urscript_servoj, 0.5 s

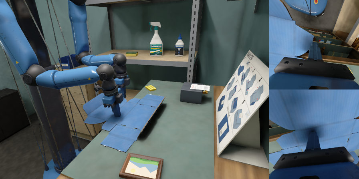R joints -25 9 89 8 -91 19, 457 1 904, 4 17 -98, -13 98 17, 0. L joints -4 -12 111 -1 -99 11, 355 198 896, 0 1 -100, -12 99 1, 0. Torso joints 808. Base. Camera 899 -534 1320, -49 78 -39, 86 51 -5
servoj([-0.4431, 0.1506, 1.5509, 0.1443, -1.5941, 0.3279]) # right
rq_move(255) # right
servoj([-0.0750, -0.2172, 1.9338, -0.0109, -1.7206, 0.1931]) # left
rq_move(255) # left
set_torso([0.808])
set_base([0.000, 0.000, 0.0000])

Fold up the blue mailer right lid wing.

servoj([-0.4437, 0.1492, 1.5225, 0.1483, -1.5682, 0.3267]) # right
rq_move(254) # right
servoj([-0.1442, -0.1884, 2.0258, -0.0010, -1.8415, 0.2639]) # left
rq_move(254) # left
set_base([0.000, 0.000, -0.0005])
